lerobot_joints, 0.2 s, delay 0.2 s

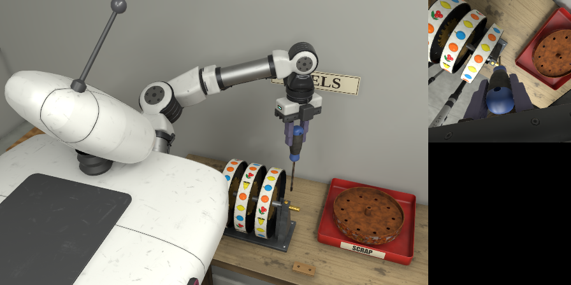R joints -22 118 77 88 56 104 -118, 659 -237 333, -10 0 -100, 70 -71 -6, 31. Torso joints 654. Base. Camera -238 -374 1009, 74 30 -60, 34 -94 -6
{"j1.pos": -21.9, "j2.pos": 118.0, "j3.pos": 77.1, "j4.pos": 87.6, "j5.pos": 56.4, "j6.pos": 104.0, "j7.pos": -118.0, "grip.pos": 29, "t1.pos": 654.3, "forward.pos": 0.0, "left.pos": 0.0, "turn_left.pos": 0.0}

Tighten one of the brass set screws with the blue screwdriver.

{"j1.pos": -22.3, "j2.pos": 116.9, "j3.pos": 74.1, "j4.pos": 88.7, "j5.pos": 52.6, "j6.pos": 107.1, "j7.pos": -112.3, "grip.pos": 20, "t1.pos": 654.3, "forward.pos": 0.0, "left.pos": 0.2, "turn_left.pos": 0.0}
